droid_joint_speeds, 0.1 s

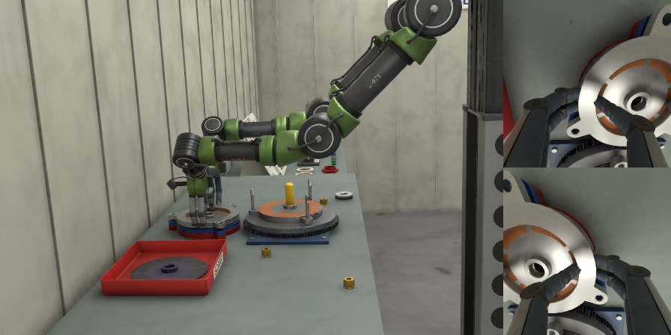R joints -5 38 53 45 -87 93, 681 -76 49, 0 9 -100, 1 -100 -9, 16, tips 0 -17 144, 12 16 146, -12 16 146. L joints -5 37 54 45 -87 94, 681 83 49, 0 -9 -100, 1 -100 9, 17, tips 0 18 144, 12 -16 145, -12 -16 146. Torso joints 673. Base. Camera 301 1611 519, 15 -97 -20, -99 -14 -6

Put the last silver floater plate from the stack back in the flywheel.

[-0.10, -0.08, 0.37, -0.24, -0.13, 0.24, 0.99, 0.000, 0.000, 0.000, 0.000, 0.000, 0.000, 0.000, 0.000, 0.000, -0.09, 0.00, 0.22, -0.23, -0.13, 0.20, 0.99, 0.000, 0.000, 0.000, 0.000, 0.000, 0.000, 0.000, 0.000, 0.000, 0.001, 0.000, 0.000, 0.00]
